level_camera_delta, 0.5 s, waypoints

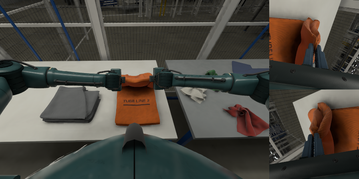R 120 424 475, -3 64 77, 1 77 -64, 3. L -94 426 465, -2 65 76, -1 -76 65, 7. Base. Head 0 48. Camera 1422, 0 74 67, 100 0 0

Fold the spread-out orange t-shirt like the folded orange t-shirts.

R500503494501500500497 L500503495501500500497 B500500500
